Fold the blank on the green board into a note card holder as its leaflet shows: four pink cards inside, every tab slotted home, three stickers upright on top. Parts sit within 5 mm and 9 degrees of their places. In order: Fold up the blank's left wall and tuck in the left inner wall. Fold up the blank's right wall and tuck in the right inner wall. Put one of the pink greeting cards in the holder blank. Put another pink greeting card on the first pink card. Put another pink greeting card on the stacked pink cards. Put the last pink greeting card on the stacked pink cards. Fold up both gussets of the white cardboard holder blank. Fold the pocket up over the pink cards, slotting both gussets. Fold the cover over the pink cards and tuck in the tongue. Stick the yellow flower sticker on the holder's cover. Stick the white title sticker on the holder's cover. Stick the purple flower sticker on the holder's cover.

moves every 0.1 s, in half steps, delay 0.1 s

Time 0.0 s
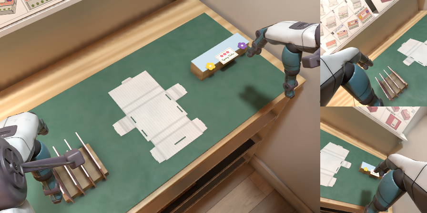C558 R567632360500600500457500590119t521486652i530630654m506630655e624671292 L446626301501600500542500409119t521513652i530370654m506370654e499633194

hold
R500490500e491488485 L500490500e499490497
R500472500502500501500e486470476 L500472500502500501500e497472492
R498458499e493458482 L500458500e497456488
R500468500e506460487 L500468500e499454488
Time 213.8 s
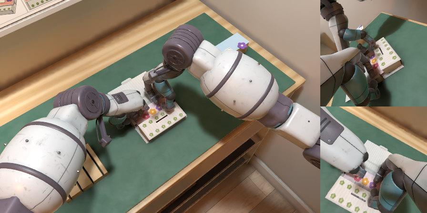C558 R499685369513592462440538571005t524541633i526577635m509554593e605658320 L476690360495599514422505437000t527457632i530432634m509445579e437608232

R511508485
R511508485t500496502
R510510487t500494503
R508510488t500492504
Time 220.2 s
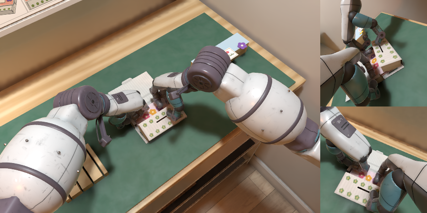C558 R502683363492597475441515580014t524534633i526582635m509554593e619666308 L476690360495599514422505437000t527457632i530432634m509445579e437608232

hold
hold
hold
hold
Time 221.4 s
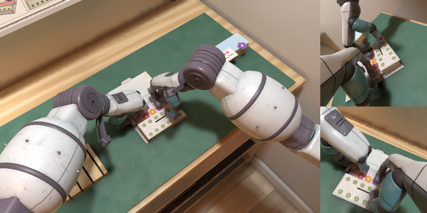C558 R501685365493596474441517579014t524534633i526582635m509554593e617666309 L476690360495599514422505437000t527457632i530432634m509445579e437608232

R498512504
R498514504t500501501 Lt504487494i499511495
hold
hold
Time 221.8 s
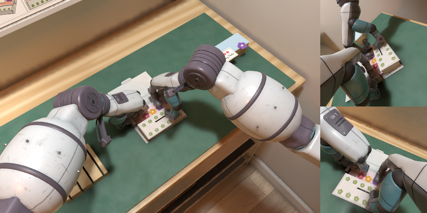C558 R501685365493596474441517579014t525534633i526582635m509554593e617665309 L476690360495599514422505437000t526457633i528432635m509445579e438608232

Li502509496
Rt499502502
R497512503
R497508503
R499504502
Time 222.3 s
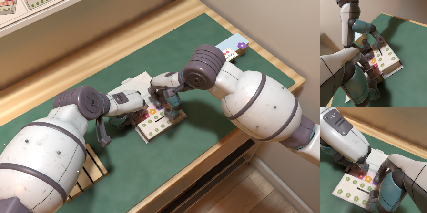C558 R500685365493596474441517579014t524533633i526582635m509554593e617665309 L476690360495599514422505438000t526457633i528432635m509445579e438608232

R499502502
R499500502
hold
hold
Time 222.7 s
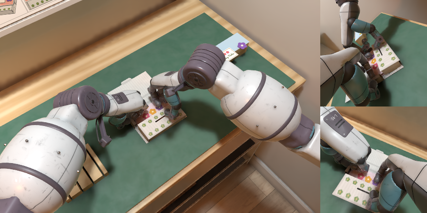C558 R500685365493596474441517579013t524535634i526582635m509554593e617666309 L476690360495599514422505438000t526457632i528432635m509445579e437608232

R497502501t500501499
hold
hold
R499504502t500500499
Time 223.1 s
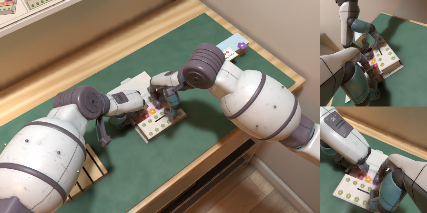C558 R500684365493596474441517579012t524536634i526582635m509554593e616665309 L476690360495599514422505437000t526457632i528432635m509445579e437608232

Rt500499500
Rt500499500
Rt500499500
Rt500499500
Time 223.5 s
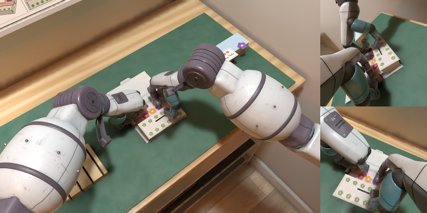C558 R500685366493596474441517579012t524536633i526582635m509554593e616665309 L476690360495599514422505437000t526457632i528432635m509445579e437608232

Rt500499500
R501504503t500499500
hold
R500504500
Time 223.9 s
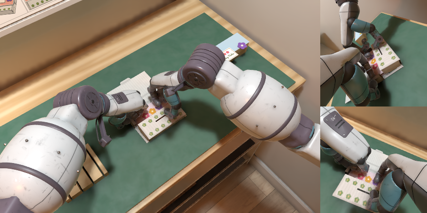C558 R500685366493596474441517579013t524535633i526582635m509554593e617665309 L476690360495599514422505437000t526457632i528432635m509445579e437608232

hold
Rt500499501
hold
R500500500
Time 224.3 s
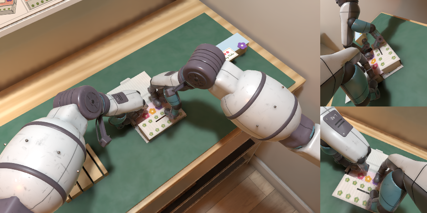C558 R500685366493596474441517579013t524535633i526582635m509554593e617665309 L476690360495599514422505437000t526457632i528432635m509445579e437608232

Rt500499501 Lt503486494i501510496
R500500500502500501500
hold
R500502500
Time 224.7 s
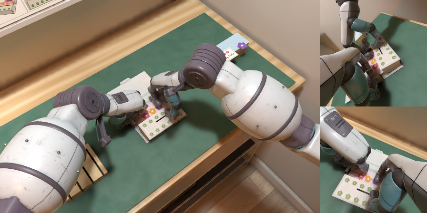C558 R501684365493597475441516579014t524534633i526582635m509554593e617666309 L476690360495599514422505437000t526457633i528432635m509445579e437608232

R500500500
hold
R500500500502502501500
hold
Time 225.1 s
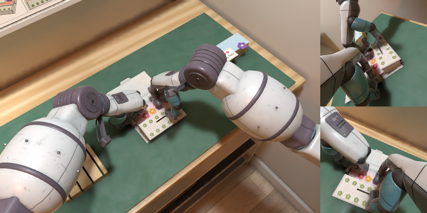C558 R501684365493597475441516579014t524534633i526582635m509554593e617666309 L476690360495599514422505438000t526457633i528432635m509445579e437608232

R500502500
R500502500
R500500500
R500500500499500502500
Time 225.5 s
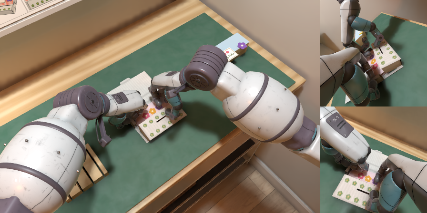C558 R501684365492597476442515580014t524534634i526582635m509554593e618666308 L476690360495599514422505438000t526457633i528432635m509445579e437608232

R500500500501500503500
hold
R500502500
R501502498
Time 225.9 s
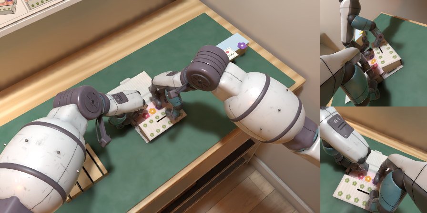C558 R501683365491597477442514580014t524534634i526582635m509554593e618666308 L476690360495599514422505437000t526457633i528432635m509445579e437608232

hold
R500500500t500501500
R500500500502500501500
hold
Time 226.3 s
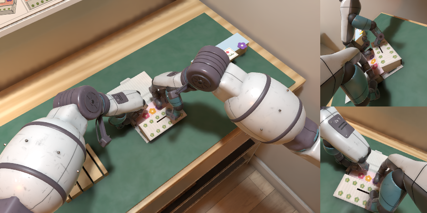C558 R501683364491597476442514580014t524534634i526582635m509554593e619666308 L476690360495599514422505437000t526457633i528432635m509445579e437608232

R500502500t500501499
R500500500
hold
R500500500
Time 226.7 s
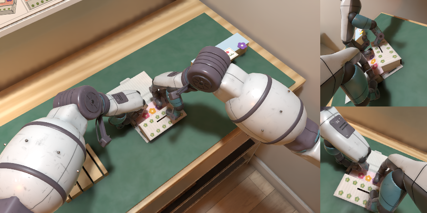C558 R502683364491597477442513580013t524535633i526582635m509554593e619666307 L476690360495599514422505437000t526457633i528432635m509445579e438608232

R500500500502500501500
Rt500499501
R500502500
R500502500
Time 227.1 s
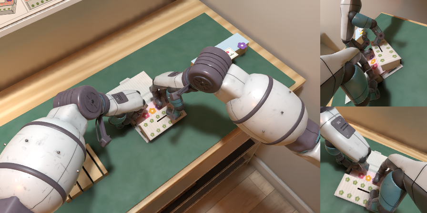C558 R502682364490597478442512580013t524535633i526582635m509554593e619667307 L476690360495599514422505437000t526457633i528432635m509445579e437608232

R500502500500502500500
R500500500
R501500498502500501500 Lt502486494
R500500500
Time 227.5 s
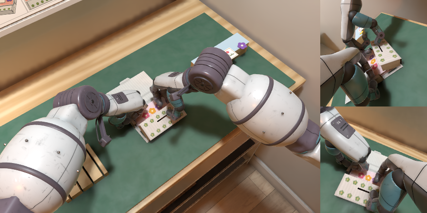C558 R502682364490597478442512581014t524534633i526582635m509554593e620667307 L476690360495599514422505437000t526457633i528432635m509445579e438608232

R500500500
hold
R500500500
hold
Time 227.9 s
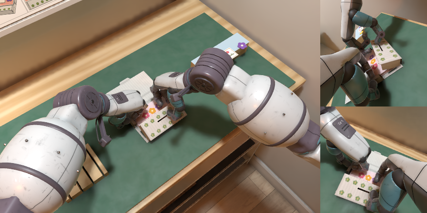C558 R502682363490597479442511581014t524534633i526582635m509554593e620667307 L476690360495599514422505437000t526457633i528432635m509445579e437608232

R500500500502500501500
R500500500
R501500498
hold
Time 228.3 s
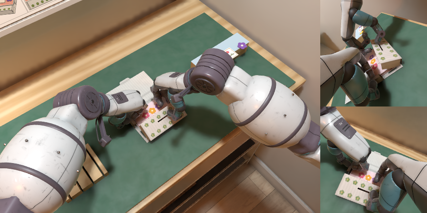C558 R502681363489597480442510581014t524534633i526582635m509554593e621667306 L476690360495599514422505437000t526457633i528432635m509445579e437608232

R503502499501502503500
R503500499
hold
R500500500
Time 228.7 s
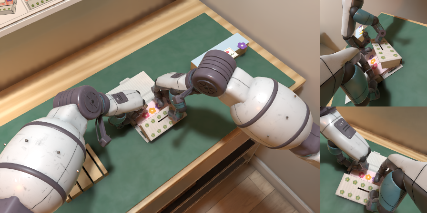C558 R503681363488597481443509581014t524534633i526582635m509554593e622667305 L476690360495599514422505437000t526457633i528432635m509445579e437608232

R501500498502500501500
R501500498
R501500498t500501499
R503500499
